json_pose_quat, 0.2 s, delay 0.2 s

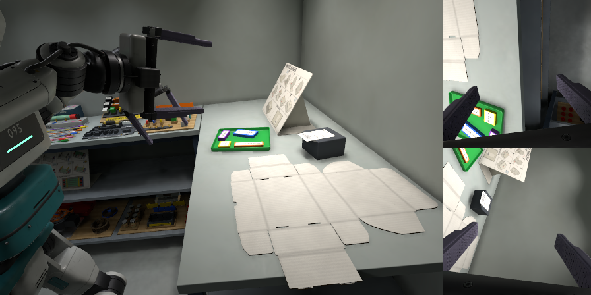R 592 -51 378, 78 58 -23, 24 5 97, 128. L 465 211 177, 38 0 -93, -93 -1 -38, 128. Base. Camera 578 -612 467, 7 91 -42, 99 -12 -10
{"right": {"position": [0.592, -0.051, 0.378], "rotation": [0.252, 0.389, 0.680, 0.569], "gripper": 0.128}, "left": {"position": [0.465, 0.211, 0.177], "rotation": [0.136, -0.696, 0.692, -0.135], "gripper": 0.128}, "base": [0.000, 0.000, 0.000]}

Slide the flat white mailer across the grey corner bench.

{"right": {"position": [0.564, -0.120, 0.266], "rotation": [0.192, 0.569, 0.698, 0.391]}, "left": {"position": [0.465, 0.211, 0.176]}}
